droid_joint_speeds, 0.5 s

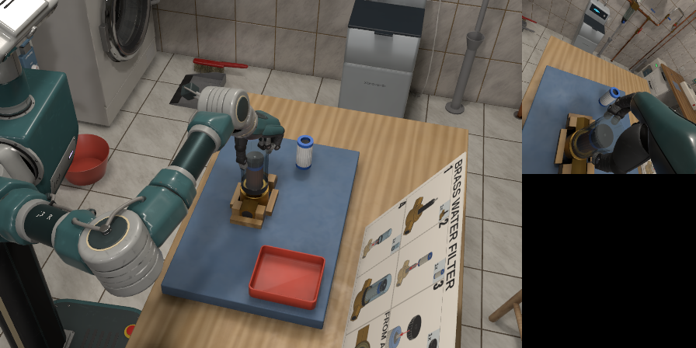R joints 107 29 -89 105 -86 60 -160, 490 91 171, 0 0 -100, 51 86 0, 53, tips 15 13 125, 24 82 126, 6 81 126, -9 41 57, -22 41 51. Torso joints 604. Camera 628 -850 1061, -9 70 -70, 99 15 1

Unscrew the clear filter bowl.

[0.32, -0.20, -0.26, 0.20, -0.54, 0.36, 1.74, 0.29, -0.001, -0.017, 0.000, 0.000, 0.013, 0.000, 0.000, 0.015, 0.000, -0.002, -0.002, 0.008, -0.001, -0.003, 0.010, 0.001]
